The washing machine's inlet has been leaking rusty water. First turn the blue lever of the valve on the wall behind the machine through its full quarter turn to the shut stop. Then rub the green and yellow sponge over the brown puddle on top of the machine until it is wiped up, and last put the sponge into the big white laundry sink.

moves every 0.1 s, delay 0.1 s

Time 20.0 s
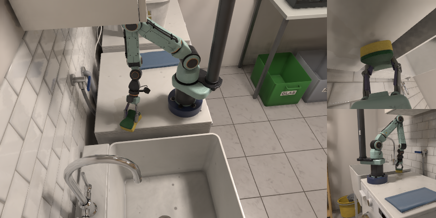C549 R463712422487587453591492459044e475603442

R542477445507483496500
R545485441504481500500
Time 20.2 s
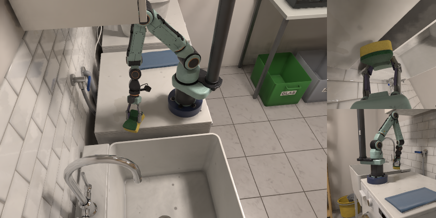C549 R468706415494590456593489464044e485596438

R547490439500480503500
R547491438496479505500
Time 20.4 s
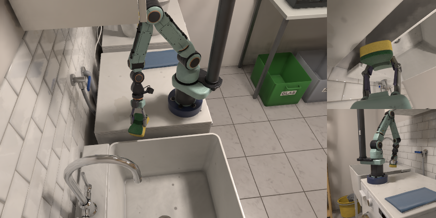C549 R474704407499591459596488473044e491594434

R547492438492479507500
R546492438487479509500
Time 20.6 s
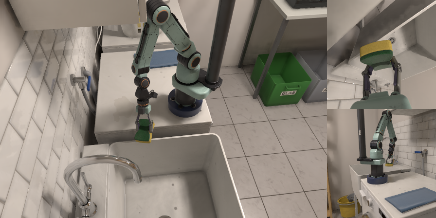C549 R483702396502590457599491486044e497592429

R547492438484480509500
R547492438486480507500
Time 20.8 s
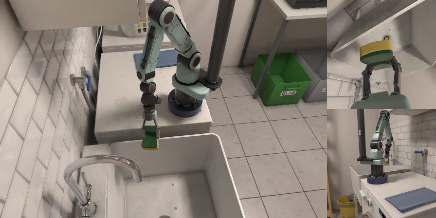C549 R488701389503589454600494494044e499592427

R547493438490480504500
R547496438495479502500
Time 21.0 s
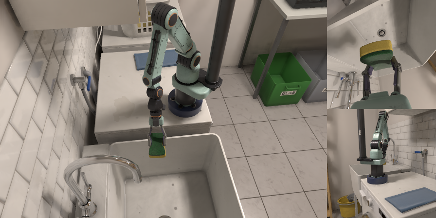C549 R497700377505584446600499507044e502594422

R547503440498477500500
R544517444500476500500
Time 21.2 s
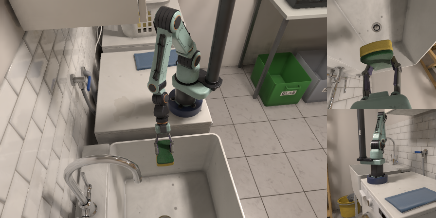C549 R503699368510583445598500518044e504595418

R538533451500474500500
R529550464500475500500
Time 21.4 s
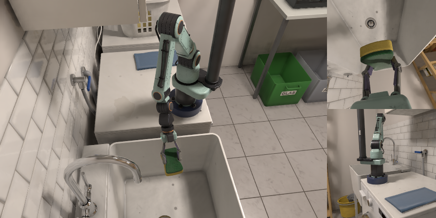C549 R510701360517583447595500530044e504600412

R519563476500476500500
R511571488500478500500
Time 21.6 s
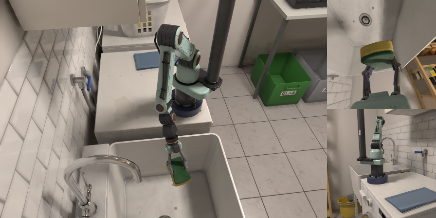C549 R514706355522583449592500540044e503603408

R504575495500479500500
R501577499500482500500
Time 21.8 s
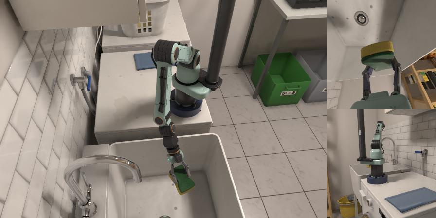C549 R516716352528583452587500550044e500612401

R500577501500485500500
R500578501500489500500
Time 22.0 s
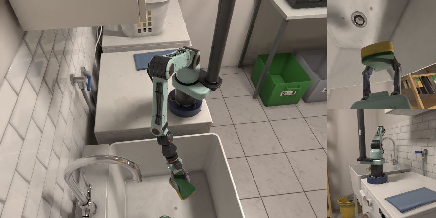C549 R516730351534583456580500560044e496628393

R500578502
R500578501
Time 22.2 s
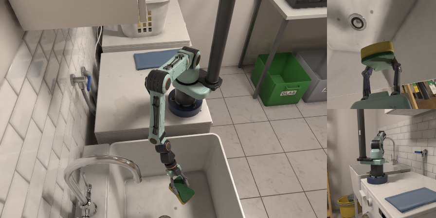C549 R516742351536583458576500565044e494639390

R500577502
R500577501
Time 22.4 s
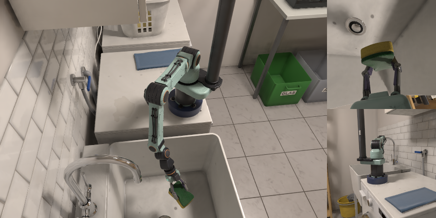C549 R516751351537583458575500566044e494645389

R500576501
R500575501
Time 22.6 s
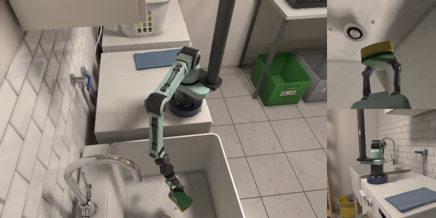C549 R516762351537583458575500566044e494656389

R500572501
R500563501
